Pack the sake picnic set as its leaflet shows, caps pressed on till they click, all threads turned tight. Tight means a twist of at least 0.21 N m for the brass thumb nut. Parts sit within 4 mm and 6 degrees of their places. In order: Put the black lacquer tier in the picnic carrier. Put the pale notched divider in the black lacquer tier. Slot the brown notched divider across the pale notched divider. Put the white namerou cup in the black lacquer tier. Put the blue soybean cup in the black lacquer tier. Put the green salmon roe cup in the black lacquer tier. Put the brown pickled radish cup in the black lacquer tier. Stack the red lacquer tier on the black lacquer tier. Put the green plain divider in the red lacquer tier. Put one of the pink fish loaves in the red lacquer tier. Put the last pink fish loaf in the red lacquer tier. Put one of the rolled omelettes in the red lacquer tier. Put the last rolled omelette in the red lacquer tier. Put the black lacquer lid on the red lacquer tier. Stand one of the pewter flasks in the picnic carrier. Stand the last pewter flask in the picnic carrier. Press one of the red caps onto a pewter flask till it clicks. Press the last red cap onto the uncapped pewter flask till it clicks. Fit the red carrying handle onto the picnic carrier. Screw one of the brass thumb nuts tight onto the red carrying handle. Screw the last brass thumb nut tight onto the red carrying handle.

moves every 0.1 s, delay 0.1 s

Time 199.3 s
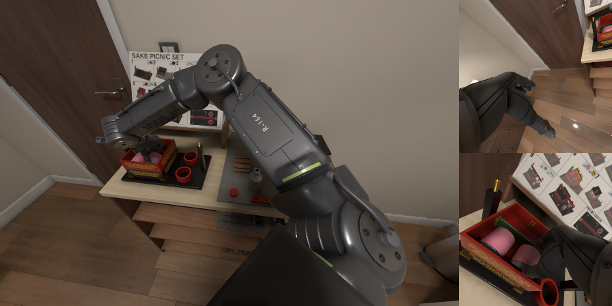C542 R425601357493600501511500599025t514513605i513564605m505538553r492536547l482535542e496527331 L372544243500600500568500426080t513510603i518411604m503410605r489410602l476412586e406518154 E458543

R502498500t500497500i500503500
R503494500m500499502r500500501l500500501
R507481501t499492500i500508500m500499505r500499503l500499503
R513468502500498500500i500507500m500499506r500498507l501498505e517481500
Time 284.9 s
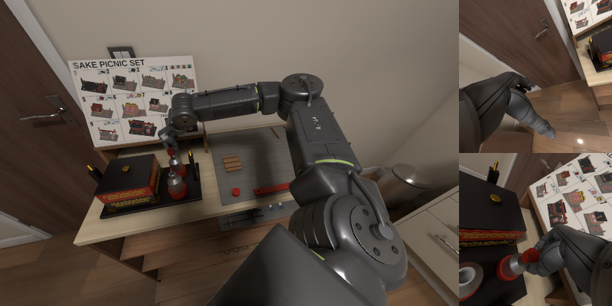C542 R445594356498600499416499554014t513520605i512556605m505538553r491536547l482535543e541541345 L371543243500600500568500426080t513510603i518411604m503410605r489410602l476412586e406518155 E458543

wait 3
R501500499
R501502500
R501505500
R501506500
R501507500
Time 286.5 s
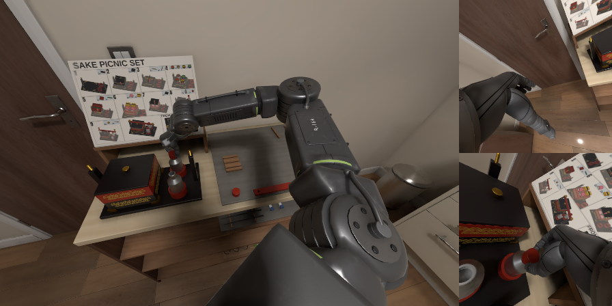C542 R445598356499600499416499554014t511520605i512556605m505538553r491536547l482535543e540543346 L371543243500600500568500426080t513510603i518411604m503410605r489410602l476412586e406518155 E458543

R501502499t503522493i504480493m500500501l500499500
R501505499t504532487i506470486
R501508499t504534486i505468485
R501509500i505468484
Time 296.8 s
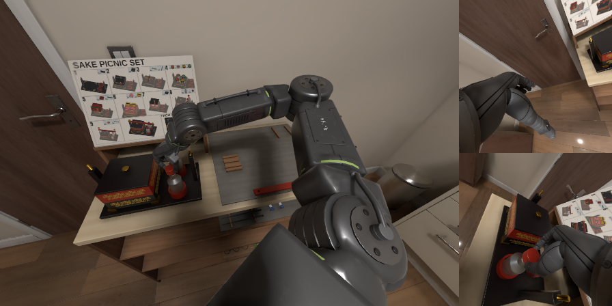C542 R450593333500600500404500529014t513521604i512557605m506538552r491536547l481535543e546542345 L371543243500600500568500426080t513510603i518411604m503410605r489410602l476412586e406518155 E458543

hold
R501500499
R501502499
R501504499499500500500
R501506500
R501506500
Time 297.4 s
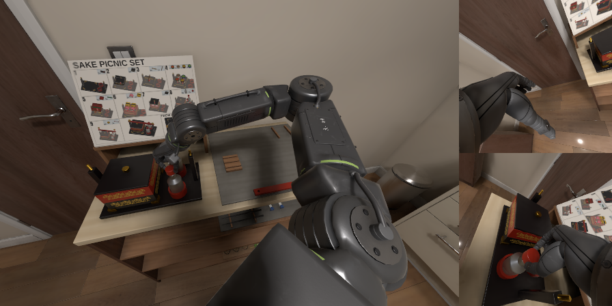C542 R450594333500600499404501530014t513521604i512557605m506538552r491536547l481535543e546543345 L371543243500600500568500426080t513510603i518411604m503410605r489410602l476412586e406518155 E458543

R501506500
R501506499
R501506499
R501506499
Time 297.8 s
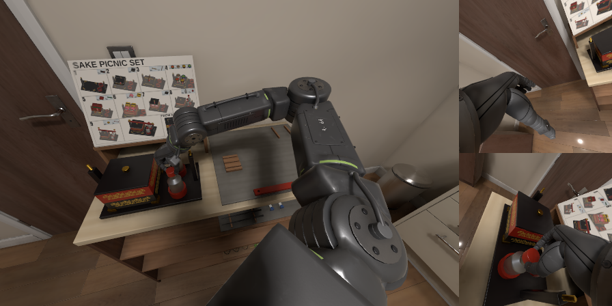C542 R450596333501600499404501530014t513521604i512557605m506538552r491536547l481535543e545543345 L371543243500600500568500426080t513510603i518411604m503410605r489410602l476412586e406518155 E458543

R501504500
hold
hold
R501500499
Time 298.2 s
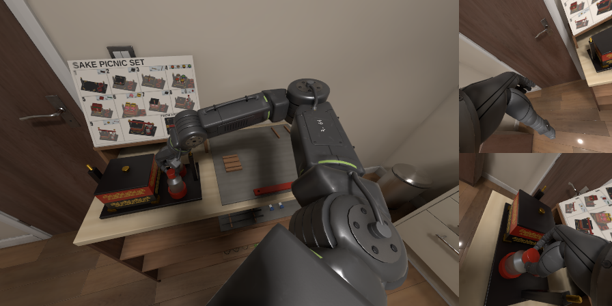C542 R450597333500600499404501530014t513521604i512557605m506538552r491536547l481535543e545544345 L371543243500600500568500426080t513510603i518411604m503410605r489410602l476412586e406518155 E458543

hold
hold
R501502500t501520494i503480493m500500501r500500501
R501505500t503530488i505470487
R501508500t503532487i506469485
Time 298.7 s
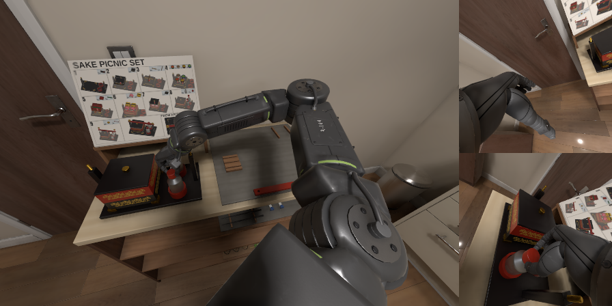C542 R450598333500600499404501530013t513521604i512557605m506538553r491536548l481535543e545545346 L371543243500600500568500426080t513510603i518411604m503410605r489410602l476412586e406518155 E458543

R501509499i506469485r500501499
R501510499
Rt504532486
Rm500500499
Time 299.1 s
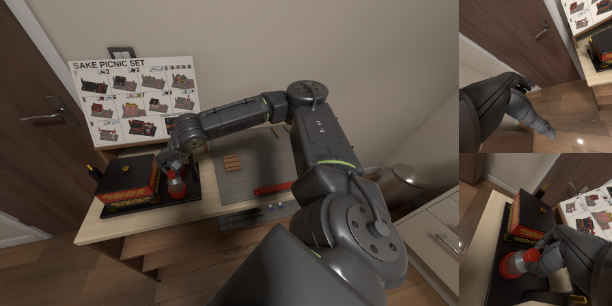C542 R450599333500600499404500530013t512521604i512556605m506538553r491536547l481535543e545545346 L371543243500600500568500426080t513510603i518411604m503410605r489410602l476412586e406518155 E458543

hold
R501508500
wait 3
R500500500500500500500
hold
hold
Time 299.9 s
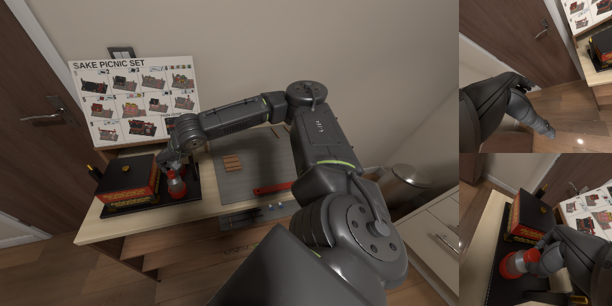C542 R450599333500600499405500530013t512521604i513556604m506538552r491536547l481535543e545545346 L371543243500600500568500426080t513510603i518411604m503410605r489410602l476412586e406518155 E458543

R501502500
hold
R501499499
hold
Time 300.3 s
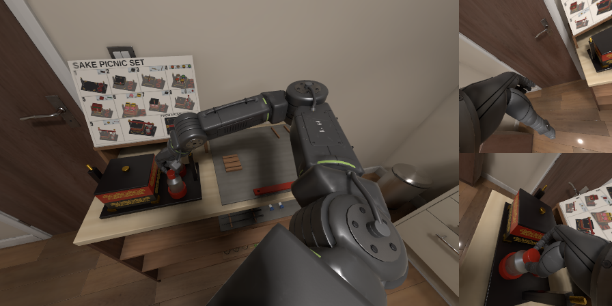C542 R450599333500600499405500530013t512521604i513556605m506538552r491536547l481535543e545545346 L371543243500600500568500426080t513510603i518411604m503410605r489410602l476412586e406518155 E458543

hold
hold
hold
R502505500t502521494i503481494
R502510500t500504499i500497499
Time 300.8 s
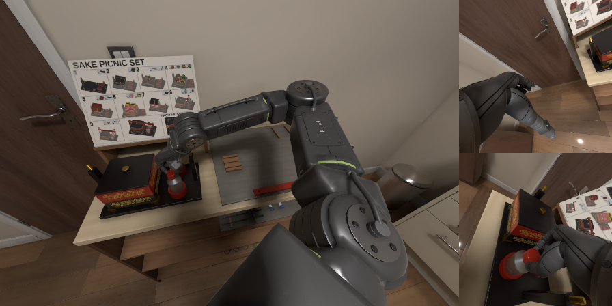C542 R450599333500600499405500530013t512521604i513556605m506538552r491536547l481535543e545545346 L371543243500600500568500426080t513510603i518411604m503410605r489410602l476412586e406518155 E458543

R502510500t500499500i500501500
Rt500499500i500501500
Rt500498500i500501500
R501501500500501500500t500498500i500502500
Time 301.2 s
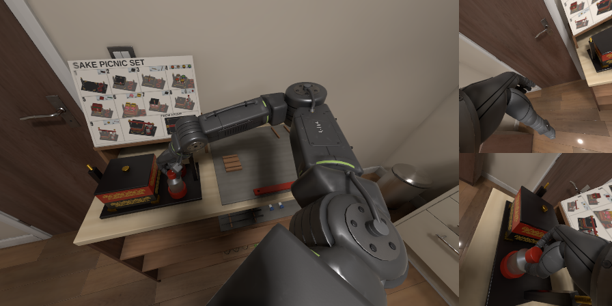C542 R450601333500600499405500530017t512519604i512558605m506538552r491536547l481535543e545546346 L371543243500600500568500426080t513510603i518411604m503410605r489410602l476412586e406518155 E458543

R502498499t500492500i500508500m500499503r500499502l500499502
R502493499t500495500i500505500m500499505r500498503l500498502
R502480500t501497500m500498506r500497504l501497503
R504466503500501500500m500499506r500499504l500499503
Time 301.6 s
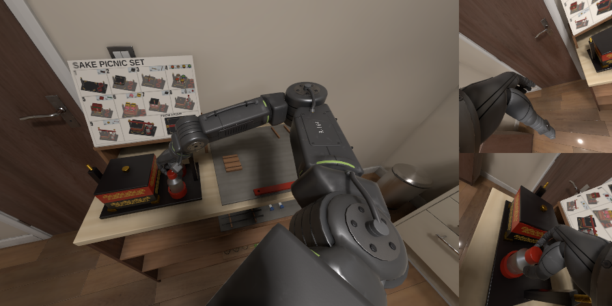C542 R450600333500600499405500530025t512513604i512564605m506537556r491535549l481534545e545546346 L371543243500600500568500426080t513510603i518411604m503410605r489410602l476412586e406518155 E458543

R514456510499506501500m500500505r500500503l501500503
R525452519499512501500r500500503l501500502
R538457527498516501500t500501500l501499502e539491488
R546466531498518501500r500500502l500500501
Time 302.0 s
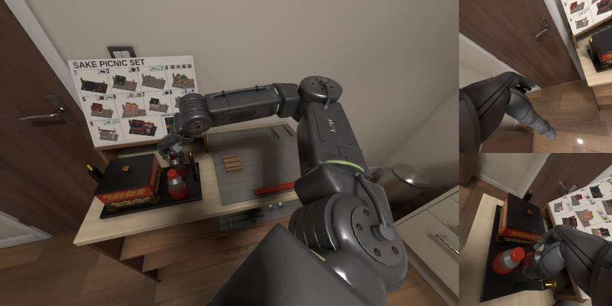C542 R455586337499600499408500538024t512513604i512564605m506536562r491534553l482533548e551542344 L371543243500600500568500426080t513510603i518411604m503410605r489410602l476412586e406518155 E458543

R553479533498518502500r500500502l500500502
R557490533499518501500
R560501531499517501500i500501500
R561508528499516501500
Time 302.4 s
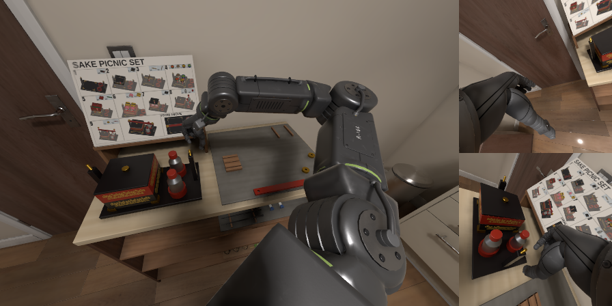C542 R472579348496600497418499557024t513514604i512564605m506537562r491534555l482533550e567544339 L371543243500600500568500426080t513510603i518411604m503410605r489410602l476412586e406518155 E458543

R562516524499515501500
R563521520499514501500
R563525515499513500500
R562526511499513500500
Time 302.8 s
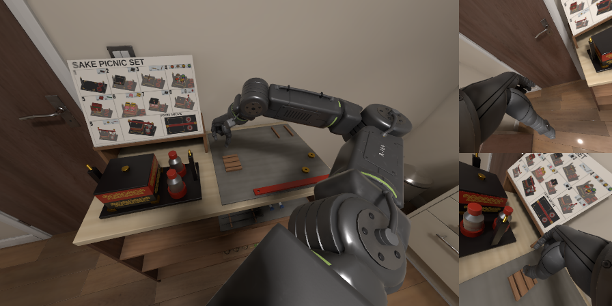C542 R495585357493600496430498571024t513514604i512565605m506537562r491534556l482533550e587556325 L371543243500600500568500426080t513510603i518411604m503410605r489410602l476412586e406517155 E458543

R561528507499513500500e538529453
R561529503499513501500
R561529498499513501500
R562528494498513500500
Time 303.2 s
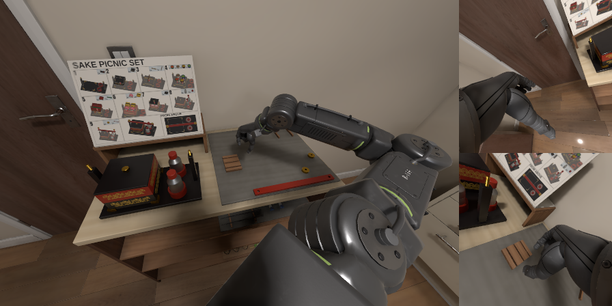C542 R513594359491600496440498580024t513514604i512565605m506537562r491534556l482533550e597563313 L371543243500600500568500426080t513510603i518411604m503410605r489410602l476412586e406518155 E458543

R562526490498513500500e523523438
R561525486499513501500
R561523481499514501500
R560521477499515501500e509514429
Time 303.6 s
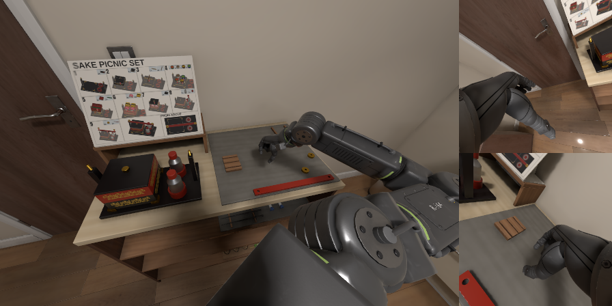C542 R537604355489599496455499589024t513514604i512565605m506537562r491534556l482533550e607573286 L371543243500600500568500426080t513510603i518411604m503410605r489410602l476412586e406518155 E458543

R559518473498516501500e504509429
R556517470498516501500e502492430
R548518472498514500500e505456443
R539519475499511500500e505412464
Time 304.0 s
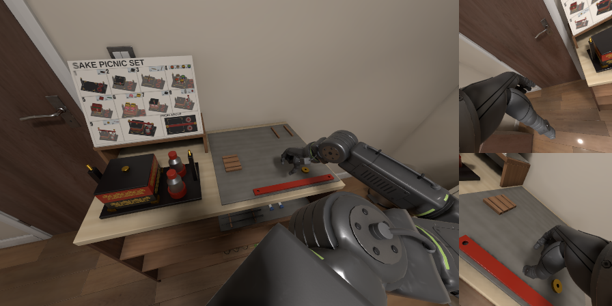C542 R553610347487599496470499595024t513514604i512565605m506537562r491534556l482533550e608575268 L371543243500600500568500426080t513510603i518411604m503410605r489410602l476412586e406518155 E458543

R526521482e503408489
R514523489e500435505
R505519495e499471510
hold
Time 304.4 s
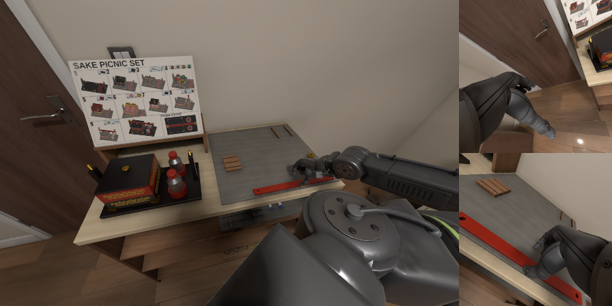C542 R562617342487599497477500597024t513514604i512565605m506537562r491534556l482533550e609549260 L371543243500600500568500426080t513510603i518411604m503410605r489410602l476412586e406518155 E458543

hold
hold
hold
R500500500
hold
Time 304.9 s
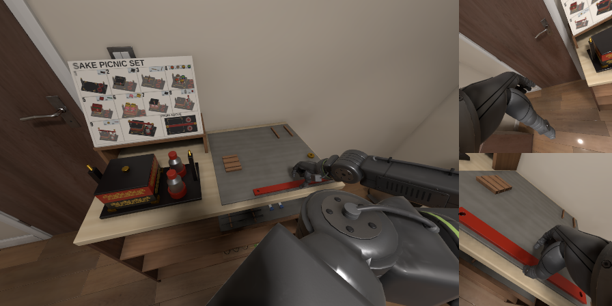C542 R562619342487599497477500597024t513514604i512565605m506537562r491534556l482533550e609547261 L371543243500600500568500426080t513510603i518411604m503410605r489410602l476412586e406518155 E458543

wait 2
R500505500500501500500
R500511501e501503506
R500514501e501503508
R500513500e501498508
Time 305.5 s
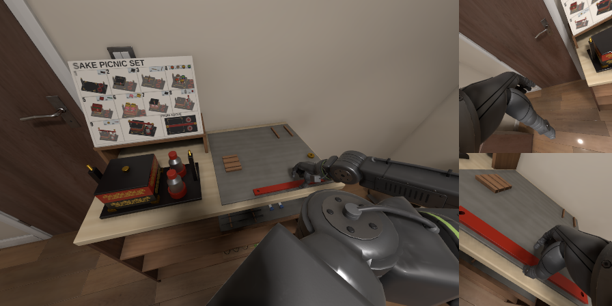C542 R562620342486599497477500597024t513514604i512565605m506537562r491534556l482533550e609548262 L371543243500600500568500426080t513510603i518411604m503410605r489410602l476412586e406518155 E458543

R500509500
hold
hold
Rt500502501i500498501
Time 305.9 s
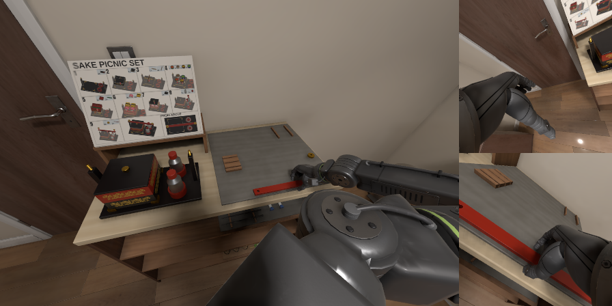C542 R562624342486599497478500597024t513514604i512565605m506537562r491534556l482533550e609547264 L371543243500600500568500426080t513510603i518411604m503410605r489410602l476412586e406517155 E458543

Rt500504500i500496500
Rt500505500
Rt500505500i501495500
Rt500504500i501496500
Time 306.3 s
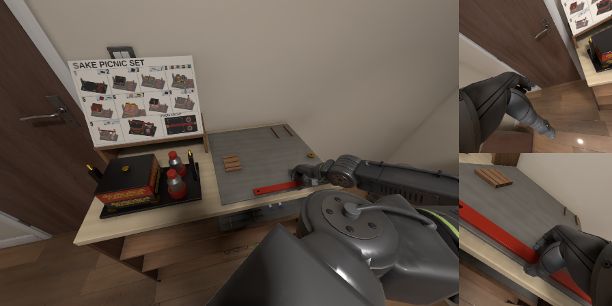C542 R562624342487599497478500597019t513518604i512563605m506537562r491534556l482533550e610547264 L371543243500600500568500426080t513510603i518411604m503410605r489410602l476412586e406518155 E458543

R500500499t500504500i500496500
Rt500504500i500495500
Rt500504500
Rt500499500i500495500
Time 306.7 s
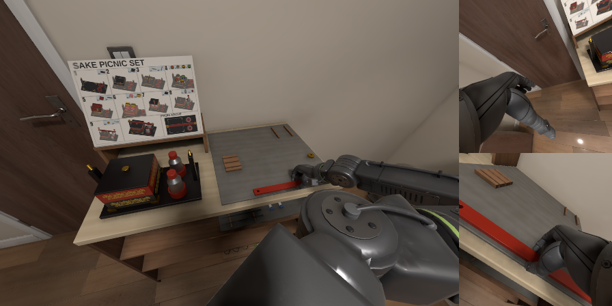C542 R562624342487599497478500597014t513522605i512559605m506537562r491534556l482533550e609547264 L371543243500600500568500426080t513510603i518411604m503410605r489410602l476412586e406518155 E458543

Ri500495500
Ri500494500
Ri501494500
Ri501493500
Rt501503500i501496499
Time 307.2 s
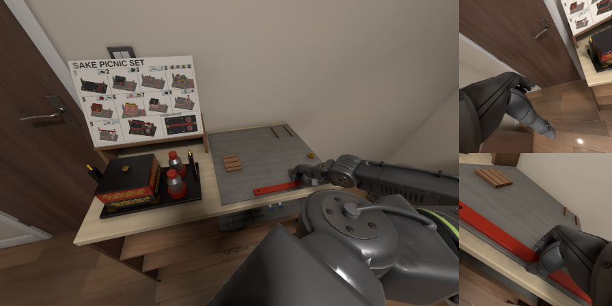C542 R562624342487599497478500597013t512520605i512555606m506537562r491534556l482533550e610547264 L371543243500600500568500426080t513510603i518411604m503410605r489410602l476412586e406518155 E458543

Rt501509498i501492497m500500499r500500498l500500499
Rt501510498i501492497m500500497l501500498
R500498501t500510498i501491498r500500497
R498486506499498500500i501491498m500500497l501500498
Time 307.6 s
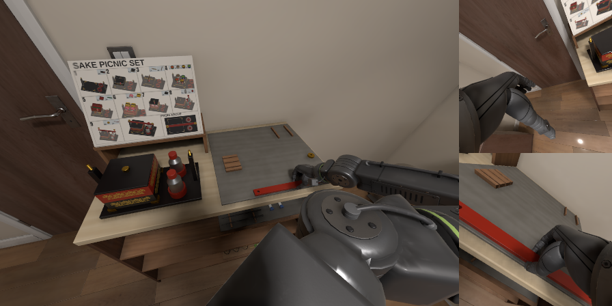C542 R562624342487599497478500597011t513521604i513554605m506537560r491534554l482533549e609547264 L371543243500600500568500426080t513510603i518411604m503410605r489410602l476412586e406518155 E458543

R494471513500496500500m500500497r500500498l500500498
R484459522500491500500t500506499i501493498r500500498l500500498e496470523
R472454528500487500500i501494498r500500498e496477531
R461454528500485501500t501506499r500501499l500501499
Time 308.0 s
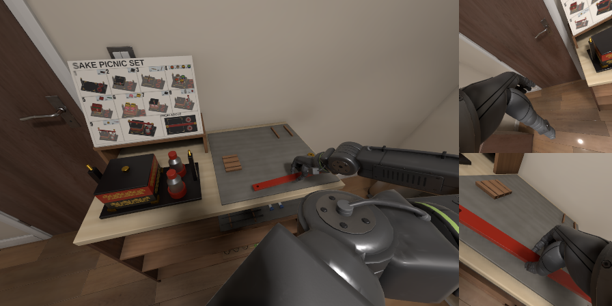C542 R559614347487599496472500596011t512521605i513553606m506537557r492534552l482533546e609541268 L371543243500600500568500426080t513510603i518411604m503410605r489410602l476412586e406518155 E458543

R453457525500486501500r500501499
R447460520500489501500t501508498i501493498
R443463515500492500500
R440465510501494500500t501509498i501492498m500500499r500501499l500501499
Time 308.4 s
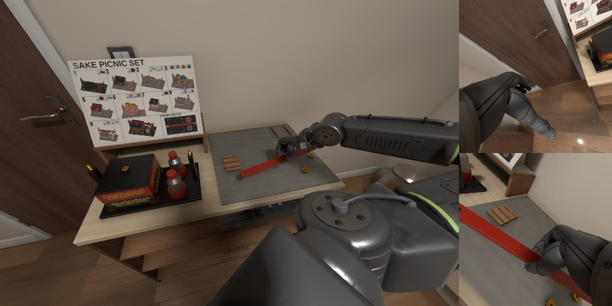C542 R543600355488599493457501590011t512521605i513554605m506537557r492535550l482534546e607537281 L371543243500600500568500426080t513510603i518411604m503410605r489410602l476412586e406518155 E458543

R439468506i501491498m500500498r500501498e489512549
R437470503
R437472501l500500499
R436474498500502501500
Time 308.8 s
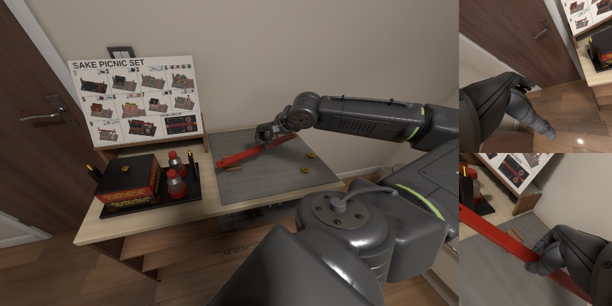C542 R522589357489599493454501589011t513521605i513553606m506537555r492535549l482535545e604540298 L371543243500600500568500426080t513510603i518411604m503410605r489410602l476412586e406517155 E458543

R438477497
R452483496500502501500
R468489497500502501500
R482493497
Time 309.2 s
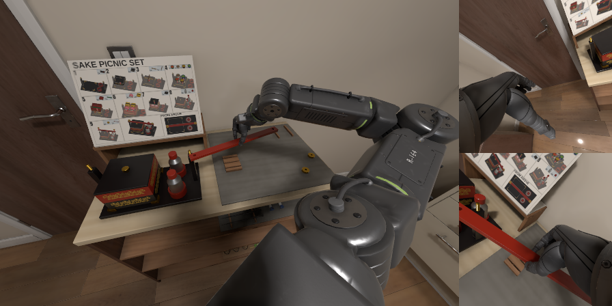C542 R503582356488599493456501590011t513521605i513553606m506537555r492535549l482534544e593548318 L371543243500600500568500426080t513510603i518411604m503410605r489410602l476412586e406517155 E458543

R487495497
R488496497501501501500
R487496498
R487496498
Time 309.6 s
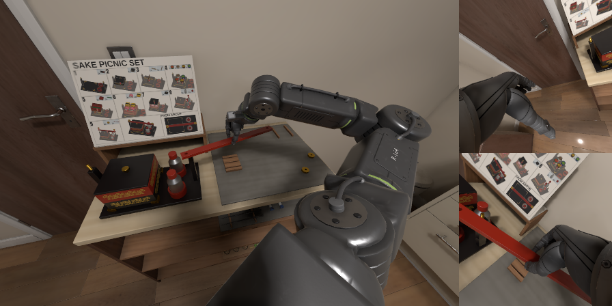C542 R498580356487599494457500590011t513521605i513553606m506537555r492535549l482534544e588552324 L371543243500600500568500426080t513510603i518411604m503410605r489410602l476412586e406518155 E458543

R487496497500501500500
R487496497t501506499i501494498e486503513 Le500500501
R487496497m499500501r500500501l501500501e486497511
R483494497500501500500e484488512 Le500498500
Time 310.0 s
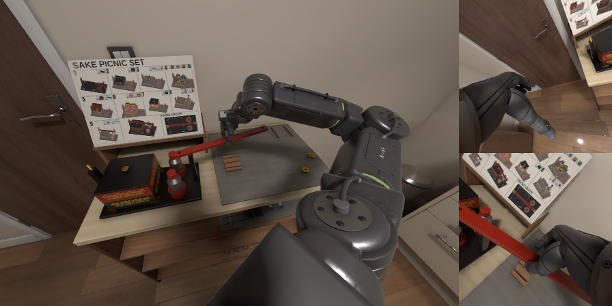C542 R494579355487599494458500591011t513521605i513554606m506537555r492535549l482534544e583554329 L371543243500600500568500426080t513510603i518411604m503410605r489410602l476412586e406518155 E458543

R478493496500502500500t500506499m500500502r500499502e480481514 Le501498500
R473492495500503500500i501495499l500499501e475477516
R472491495501503500500e472474515
R467491494501504500500e467472516
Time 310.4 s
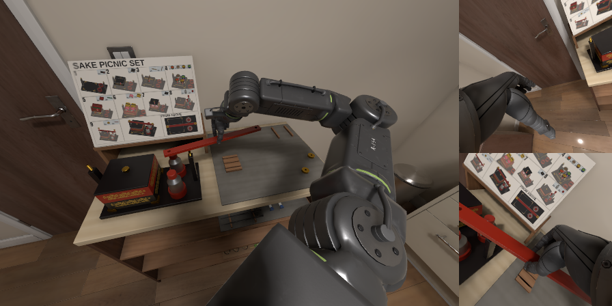C542 R486578354487599494460501592012t513521605i513554606m506537557r492534550l482534545e577550333 L371543243500600500568500426080t513510603i518411604m503410605r489410602l476412586e406517155 E458543

R455490491500504500500e454462517
R443489488500506500500e440451516
R436489486500507500500e430444510
R433490485501507500500e425441500
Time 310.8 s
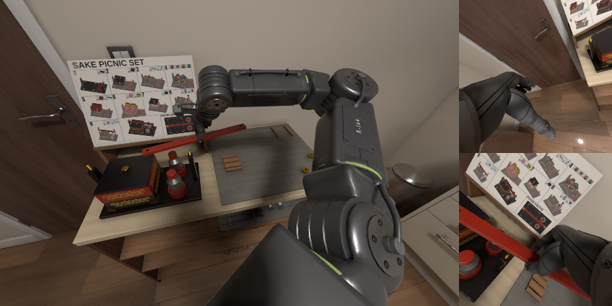C542 R470574351487599494465501594011t512521605i513554606m506537557r492534551l482533546e563538339 L371543243500600500568500426080t513510603i518411604m503410605r489410602l476412586e406517155 E458543

R433492484501507501500t501507498i501493498e423443490
R434496483501507501500t501508498i501492498r500501499e422451483
R434499482500508501500i501491498m500500499l500501499e422466482
R437506482500506501500t501509498r500501498e426484485
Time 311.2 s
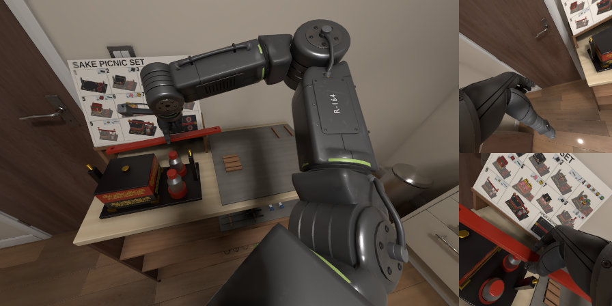C542 R448572346487599496473500596011t513522604i513554606m506537557r492535550l482533546e538518337 L371543243500600500568500426080t513510603i518411604m503410605r489410602l476412586e407517155 E458543

R444514484500504501500m500501498e435498489
R456521486l500500499
R473525491
R488523495
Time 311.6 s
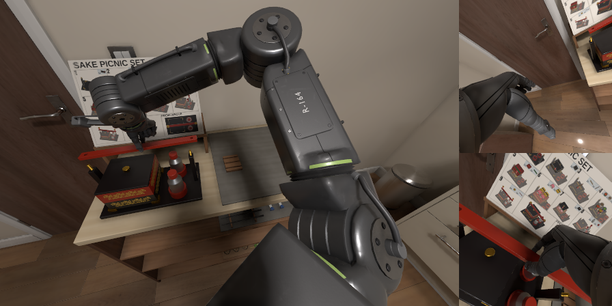C542 R430577341487599497478500598011t513522604i513554606m506538555r492535549l482534544e515515333 L371543243500600500568500426080t513510603i518411604m503410605r489410602l476412586e407517155 E458543

R497516498
Rt501506499i501493498
R501502499500500501500t501505499i501494498m500499501r500500501l501500501
hold
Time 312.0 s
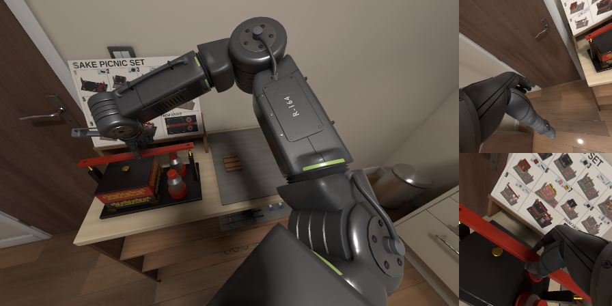C542 R427582341487599497478500598012t513521604i513554606m506538555r492535549l482534544e511518333 L372543243500600500568500426080t513510603i518411604m503410605r489410602l476412586e407517154 E458543

Rm500499502
Rt500506499r500499501l500500501
hold
hold
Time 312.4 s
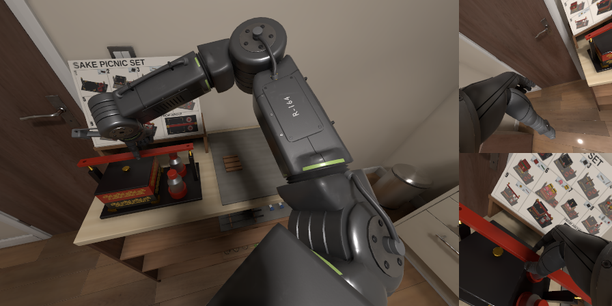C542 R427582341486599497478500598011t513521605i513554605m506536557r492535550l482534545e511518333 L371543243500600500568500426080t513510603i518411604m503410605r489410602l476412586e407517155 E458543

hold
hold
R502499500
hold
hold
R502499500
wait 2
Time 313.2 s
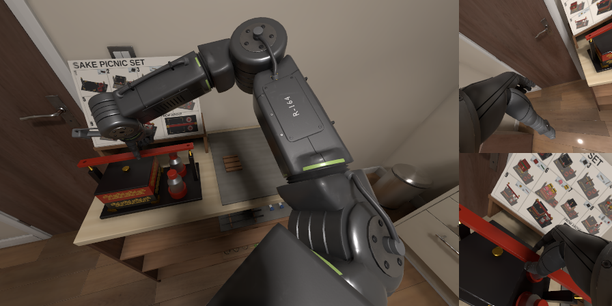C542 R427582341486599497478500598011t513521605i513554605m506536557r492534550l482534546e511518333 L371543243500600500568500426080t513510603i518411604m503410605r489410602l476412586e407517155 E458543

R502499499499501501500
R502499498
R501499498499501501500
hold
hold
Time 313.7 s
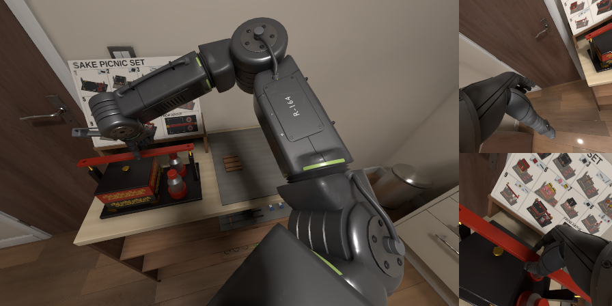C542 R427582340485599496479501598011t513521605i513554605m506536557r492534550l482534546e511518333 L371543243500600500568500426080t513510603i518411604m503410605r489410602l476412586e407517155 E458543

hold
hold
R502499500
hold
